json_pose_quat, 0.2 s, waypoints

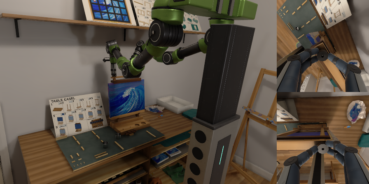R 727 -114 459, -15 0 -99, 6 -100 0, 18, tips 0 -20 143, 12 15 145, -12 16 145. L 730 104 458, -14 0 -99, 80 -59 -11, 21, tips 0 20 144, 12 -19 147, -12 -17 146. Base. Camera -545 857 773, 75 -59 -29, -61 -79 6
{"right": {"position": [0.727, -0.114, 0.459], "rotation": [0.000, -0.997, -0.033, 0.074], "gripper": 0.018, "thumb": [0.000, -0.020, 0.143], "index": [0.012, 0.015, 0.145], "middle": [-0.012, 0.016, 0.145]}, "left": {"position": [0.730, 0.104, 0.458], "rotation": [0.032, -0.889, -0.453, 0.062], "gripper": 0.021, "thumb": [0.000, 0.020, 0.144], "index": [0.012, -0.019, 0.147], "middle": [-0.012, -0.017, 0.146]}, "base": [0.000, 0.000, 0.000]}

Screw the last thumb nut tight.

{"right": {"position": [0.727, -0.114, 0.460], "rotation": [-0.020, -0.963, 0.258, 0.071], "gripper": 0.003, "thumb": [0.000, 0.003, 0.132], "index": [0.012, -0.005, 0.137], "middle": [-0.012, -0.003, 0.137]}, "left": {"position": [0.729, 0.103, 0.459], "rotation": [0.014, -0.982, -0.177, 0.069], "gripper": 0.004, "thumb": [0.000, -0.001, 0.136], "index": [0.012, -0.002, 0.140], "middle": [-0.012, -0.002, 0.140]}}
